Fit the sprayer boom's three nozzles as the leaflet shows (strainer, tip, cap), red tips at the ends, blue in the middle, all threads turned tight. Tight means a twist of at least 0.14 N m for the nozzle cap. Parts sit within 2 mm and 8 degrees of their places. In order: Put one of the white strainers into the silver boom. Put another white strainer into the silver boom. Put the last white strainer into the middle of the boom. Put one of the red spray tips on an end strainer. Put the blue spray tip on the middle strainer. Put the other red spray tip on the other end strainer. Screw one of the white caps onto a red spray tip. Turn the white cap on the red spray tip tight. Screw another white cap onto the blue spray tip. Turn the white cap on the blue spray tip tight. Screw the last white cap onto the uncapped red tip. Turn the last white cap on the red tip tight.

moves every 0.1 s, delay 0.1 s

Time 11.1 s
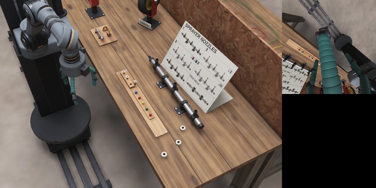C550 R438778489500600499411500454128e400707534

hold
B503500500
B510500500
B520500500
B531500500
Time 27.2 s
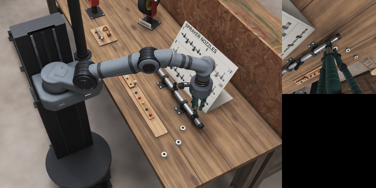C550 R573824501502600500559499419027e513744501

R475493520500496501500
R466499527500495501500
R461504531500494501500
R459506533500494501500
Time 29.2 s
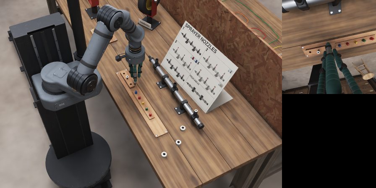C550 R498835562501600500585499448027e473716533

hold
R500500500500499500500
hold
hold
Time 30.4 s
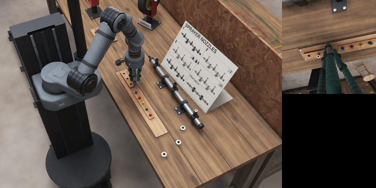C550 R497844563500600500586500448027e476721537

hold
R500500500500500500482
hold
hold
hold
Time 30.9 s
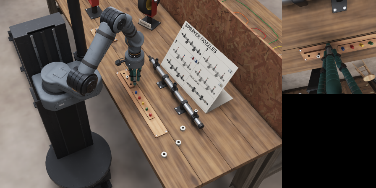C550 R497844563500600500586500448024e476721537

hold
hold
hold
hold
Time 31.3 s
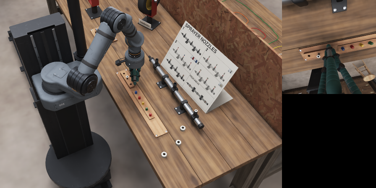C550 R497844563500600500586500448013e476721537

R500491500
R500481500
R501472500
R503467502
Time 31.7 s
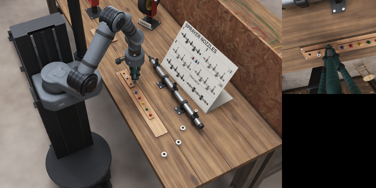C550 R497840563500600500586500448013e475719535

R512465511
R521466519
R529473527
R535480532
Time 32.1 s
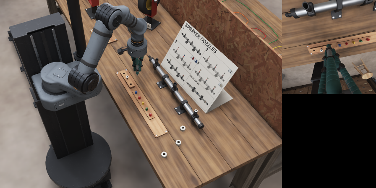C550 R502825567500600500586500448013e473713533

R537484533
R536487532
R532492529
R528497525
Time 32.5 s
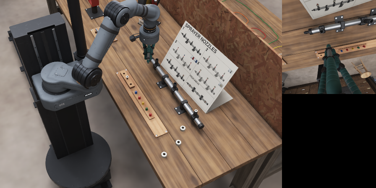C550 R517817581499600500586501448013e481717542

R522502519
R516505514
R508505507
R503502502
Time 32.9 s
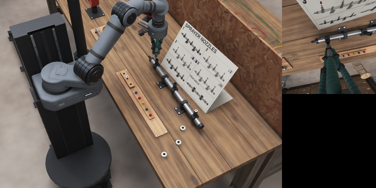C550 R526817589499600499586500448013e487724551

hold
hold
hold
R500502500
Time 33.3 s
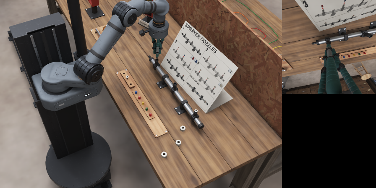C550 R527817590500600500586500448013e488724551

R500503500
R500504500
R500504500
R500504500
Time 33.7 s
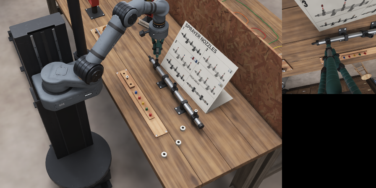C550 R527818590500600500586500448013e488725551

R500504500
R500504500
R500503500
R500503500
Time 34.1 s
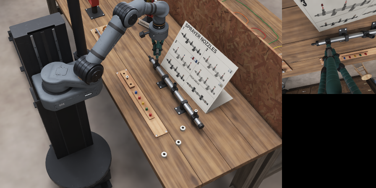C550 R527820590500600500586500448013e488725551

R500503499
R500503499
R500503500
R500504500
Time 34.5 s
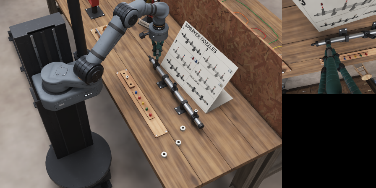C550 R527822590500600500586500448013e488726551

R500505500
R500505500
R500505500
R500505500
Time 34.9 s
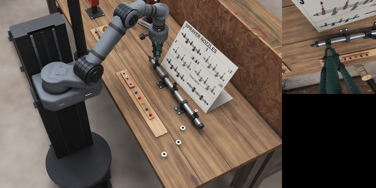C550 R527824590500600500586500448013e489727552

R500505500
R500505500
R500505500
R500505500
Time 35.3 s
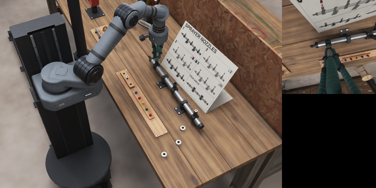C550 R527826590500600500586500448013e489728552

R500505500
hold
R500500500
hold
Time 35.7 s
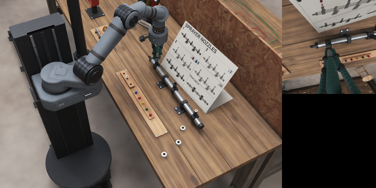C550 R527827590500600500586500448013e489728552

hold
hold
hold
hold
R500500500500500500514
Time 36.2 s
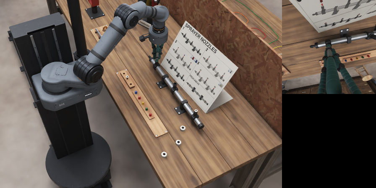C550 R527827590500600500586500448013e489728552

hold
hold
hold
hold
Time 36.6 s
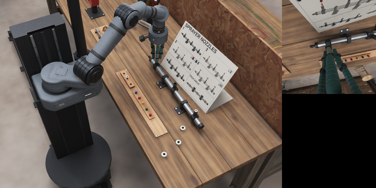C550 R527827590500600500586500448027e489728552

hold
R500492500
R497485499
R487487494500502500500
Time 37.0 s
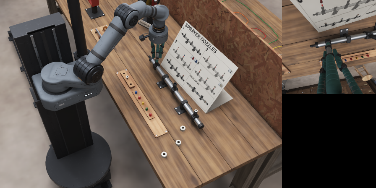C550 R527825590500600500586500448027e489728552

R474496489500503500500
R465504484500503500500
R460509482500503501500
R458512481500504501500
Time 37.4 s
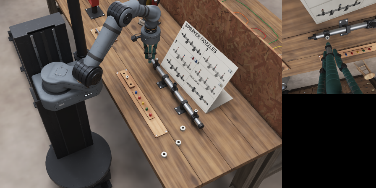C550 R515824585501600500584499445027e482721547

R456513481500504501500
R457513481500504501500
R460513482499504501500
R465514485499503501500
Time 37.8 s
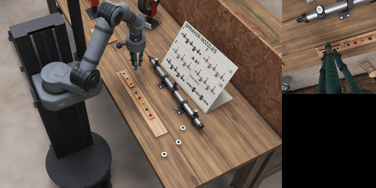C550 R496829577501600501580500440027e473716541

R472514488500502501500
R482515492500502501500
R492515496500502501500
R498510499
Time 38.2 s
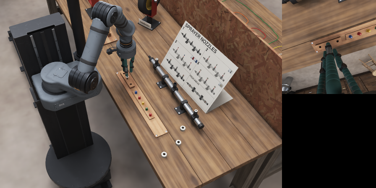C550 R486836572500600500578500437027e468716540

hold
R500500500
hold
R500501500
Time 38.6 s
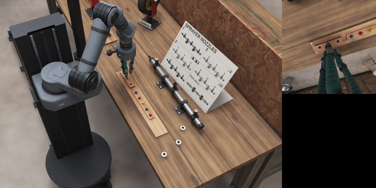C550 R486838572500600500578500437027e468717541

R501507500
R501512500
R501512500
R500510499
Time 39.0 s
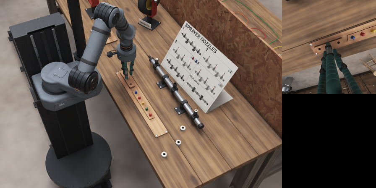C550 R486840572500600500578500437027e469719542

R500508500
R499505500
R500502500
hold
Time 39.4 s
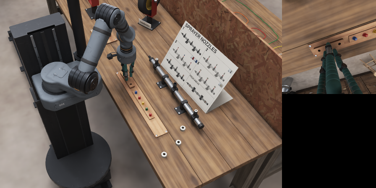C550 R486844572500600500578500437027e470721544

hold
R500500500500500500482
hold
hold
hold
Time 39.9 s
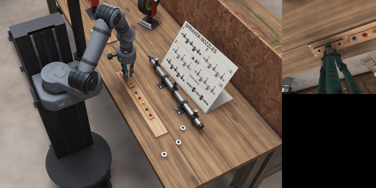C550 R486844572500600500578500437026e470721544

hold
hold
hold
hold
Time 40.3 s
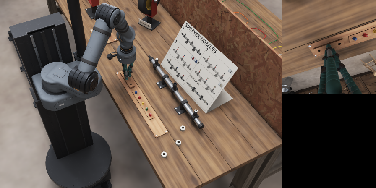C550 R486844572500600500578500437013e470721544

R500491500
R500480500
R502470499
R506465498
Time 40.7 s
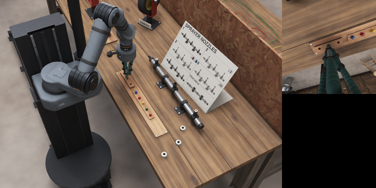C550 R486838572500600501578501437013e469718541

R518466493
R532471487
R543480482
R548487480
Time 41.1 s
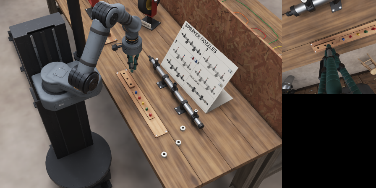C550 R496824568500600501578501437013e469712533

R550490480
R550491480
R549491480
R549491480
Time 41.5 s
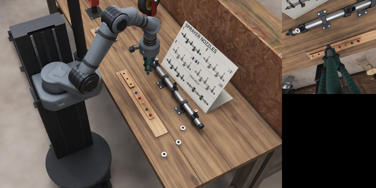C550 R518820559499600500578501437013e478714528

R549491480
R547493481
R542496483
R536500486
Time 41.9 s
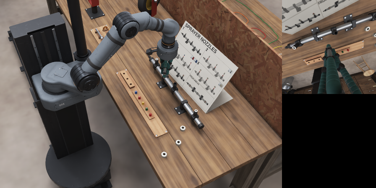C550 R538816550499600500578501437013e490719525

R528504489
R520506492
R511504496500500499500
hold
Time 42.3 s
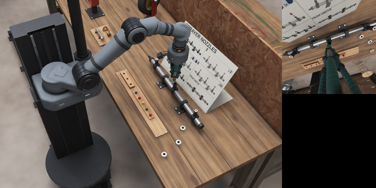C550 R549818546499600500578500437013e498725524

hold
hold
R500501500
R501502500
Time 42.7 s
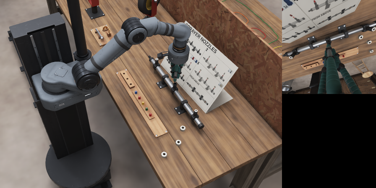C550 R550818546500600500578500437013e498725524

R501503499
R501503499
R500504499
R500504500
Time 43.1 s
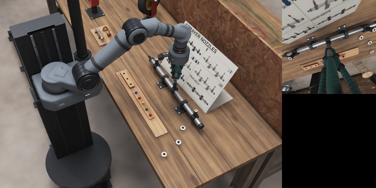C550 R550819545500600500578500437013e499726524

R500503500
R500503500
R500503500
R500503500
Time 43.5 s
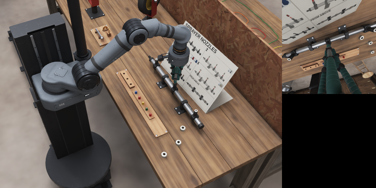C550 R550820545500600500578500437013e499726524

R500503500
R500503500
R500504500
R500504500
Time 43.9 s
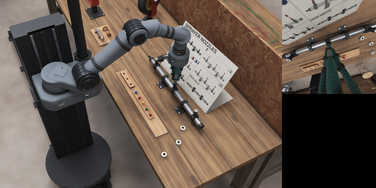C550 R550822545500600500578500437013e499727524

R500505500
R500505500
R500505500
R500505500
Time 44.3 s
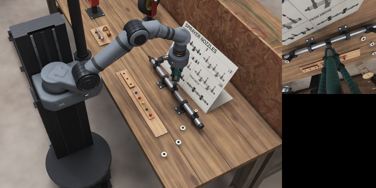C550 R550824545500600500578500437013e500728524

R500505500
R500505500
R500505500
R500505500
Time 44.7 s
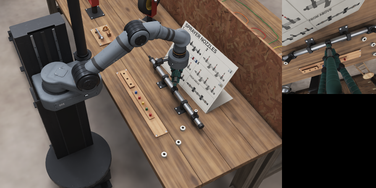C550 R550826545500600500578500437013e500729524

R500505500
hold
R500500500
hold
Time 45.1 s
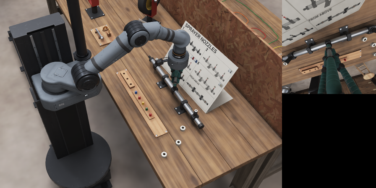C550 R550827545501600500577500437013e500729524

hold
hold
hold
hold
R500500500500500500514
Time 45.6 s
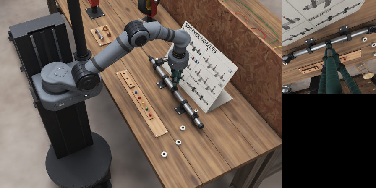C550 R550827545500600500578500437013e500729524

hold
hold
hold
hold
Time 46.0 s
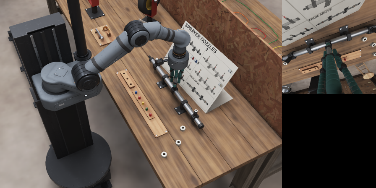C550 R550827545500600500578500437026e500729524

hold
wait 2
R499492500
R496484499
R484488497500499500500
